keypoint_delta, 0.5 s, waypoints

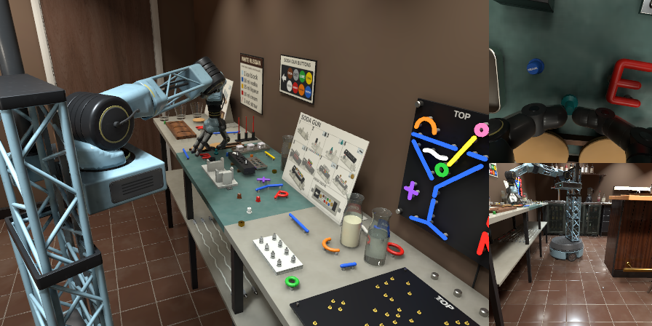R -151 629 1743, 0 100 0, -90 0 -44, 5, tips 0 -16 158, 30 111 168, 0 12 160, -30 111 168. Base. Camera 1554, 0 37 93, 100 0 0

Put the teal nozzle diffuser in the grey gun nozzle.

R500454442495501497503501504t500504499i500488507m500495497r500489507 B500500500
